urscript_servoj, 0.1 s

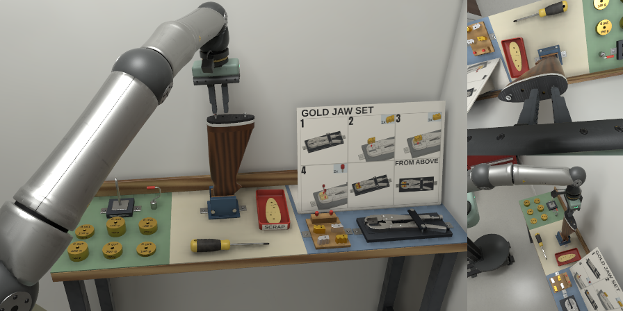R joints 42 55 34 45 -31 84 -10, 636 -352 325, 0 -7 -100, 15 99 -7, 18. Torso joints 577. Camera -435 -286 821, 86 -8 -51, -10 -100 -1
servoj([0.7329, 0.9567, 0.5946, 0.7870, -0.5463, 1.4731, -0.1709])
rq_move(214)
set_torso([0.577])

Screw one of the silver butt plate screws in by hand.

servoj([0.7545, 0.9770, 0.6661, 0.7754, -0.5781, 1.5030, -0.6552])
